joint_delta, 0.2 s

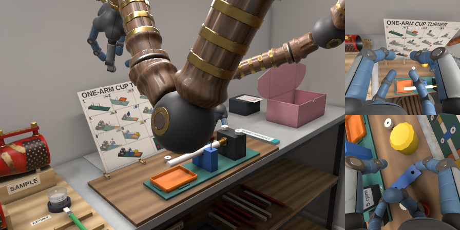R joints 39 44 -89 62 88 -68 86, 640 -75 33, -21 58 -79, 26 -74 -62, 15, tips 0 -60 178, 54 -1 179, 0 -26 113, -51 4 177. L joints 49 22 -51 128 23 -104 153, 678 237 391, 55 -15 -82, 55 -67 50, 53, tips 0 37 179, 36 0 179, 0 -36 179, -37 0 179. Torso joints 564. Base. Camera -145 686 515, 74 -59 -32, -63 -77 -5

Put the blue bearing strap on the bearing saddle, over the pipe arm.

R527514484556497492543499t500500500i491500498m500500500r511500497 L499501500501501498501501i500501500m500500500r500500500 T499 B500500500
